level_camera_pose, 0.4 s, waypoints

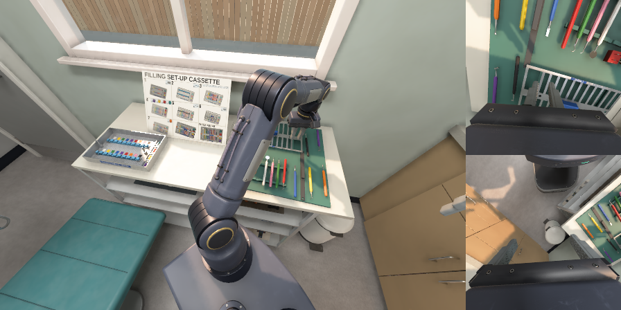R 449 312 67, 0 100 0, -62 0 78, 110. L 279 529 521, 0 100 0, -100 0 4, 20. Base. Head 52 52. Camera 621, 0 78 62, 100 0 0
R612578267500600500438500578110 L570632380500600500400500504020 B500500500 E500500

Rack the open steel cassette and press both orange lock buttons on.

L589638380500600500402501518020
